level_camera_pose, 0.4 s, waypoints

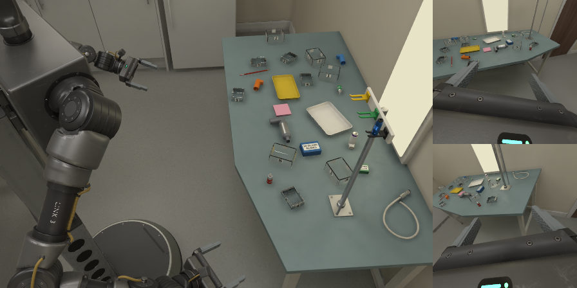R 6 997 404, 75 37 55, 56 7 -82, 110. L -323 982 1234, 93 29 -21, -28 23 -93, 110. Base. Camera 1255, -2 76 65, 100 3 0
R501749351575537555556507418110 L419746559593529479472523407110 B500500500

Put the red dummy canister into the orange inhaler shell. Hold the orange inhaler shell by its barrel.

R502749351575537555556507418110 L420746559593529479472523407110 B608497460
